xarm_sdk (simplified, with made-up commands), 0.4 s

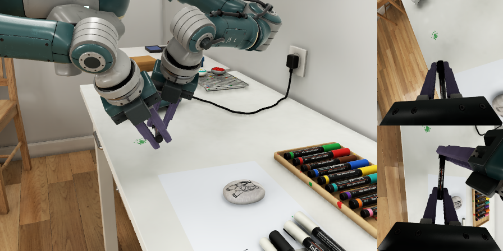R 246 133 108, -34 48 -81, 14 88 46, 12. L 150 157 100, -49 -13 -86, 31 90 -31, 17. Camera 856 -41 390, -87 33 -38, 35 94 0
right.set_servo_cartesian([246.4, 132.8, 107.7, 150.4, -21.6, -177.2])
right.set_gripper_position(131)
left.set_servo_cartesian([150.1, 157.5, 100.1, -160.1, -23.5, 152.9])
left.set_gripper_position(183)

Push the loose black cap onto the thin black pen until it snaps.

right.set_servo_cartesian([239.3, 135.2, 105.8, 150.3, -22.4, -176.8])
right.set_gripper_position(0)
left.set_servo_cartesian([140.7, 159.9, 98.6, -160.3, -22.4, 153.4])
left.set_gripper_position(4)
